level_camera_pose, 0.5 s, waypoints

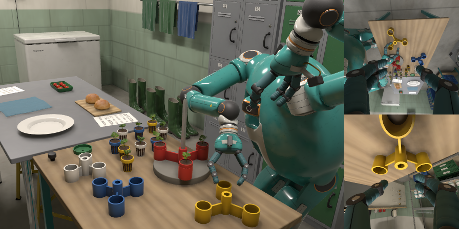R 197 556 912, -4 77 -64, 100 -1 -7, 57, tips 0 -38 146, 12 37 147, -12 37 147. L 231 234 741, -23 90 37, -85 0 -52, 61, tips 0 40 146, 12 -38 147, -12 -39 147. Base. Camera 675, 1 35 94, 100 -3 0
R549639478496577436600499493057t500500500i500500500m500500500 L558559435477590537415500448061t500500500i500500500m500500500 B500500500

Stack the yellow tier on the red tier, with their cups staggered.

R549645478496577436600499493047t500505500i500495500m500495500 L558558435477590537415500448062t500501500m500499500
